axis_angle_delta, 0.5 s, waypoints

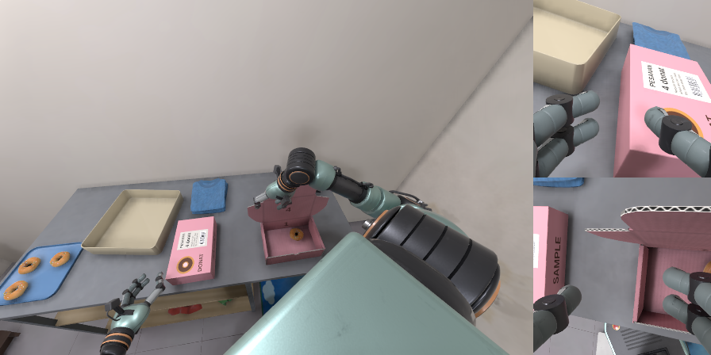R 402 -268 273, 35 12 -93, -35 -91 -25, 62, tips 0 -40 146, 12 39 147, -12 39 147. L 484 151 127, 79 -50 -35, -45 -87 21, 34, tips 0 26 146, 12 -25 147, -12 -25 146. Base. Head -38 45. Camera 116 -27 773, 56 -45 -70, -62 -79 1

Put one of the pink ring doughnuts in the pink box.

right position: 1.1 8.9 15.0; rotation: 0.41 -0.32 0.85 29.1; gripper: 6.1; thumb: 0.0 0.1 0.0; index: 0.0 0.0 0.0; middle: 0.0 0.0 0.0
left position: 0.0 0.0 0.0; gripper: 3.3; thumb: 0.0 0.0 0.0; index: 0.0 0.0 0.0; middle: 0.0 0.0 0.0
base: 0.0 0.0 0.0
head: 0.1 0.0
